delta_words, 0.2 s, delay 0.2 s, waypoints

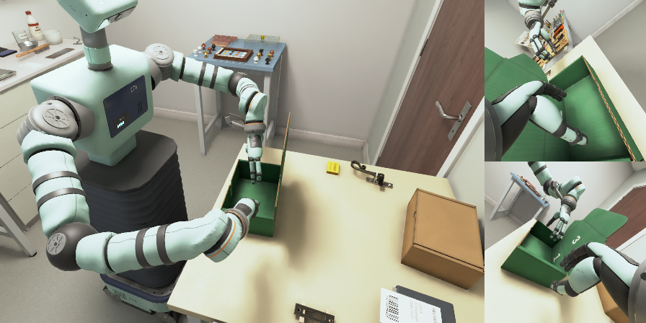R 14 551 444, 12 94 31, 48 -33 81, 30, tips 13 18 104, 18 61 105, 4 61 105. L 37 574 656, 0 100 1, -14 -1 99, 77, tips 12 5 104, 18 -84 105, 4 -86 105. Base. Camera 677, 1 63 77, 100 -1 0

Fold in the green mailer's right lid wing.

R right 48 down 10 near 26 tipaway 12 cw 4 tipright 1 close 1t500500500i500499500 L left 5 down 75 near 5 ccw 1 open 3t500505499i500496499m500496500 B500501500
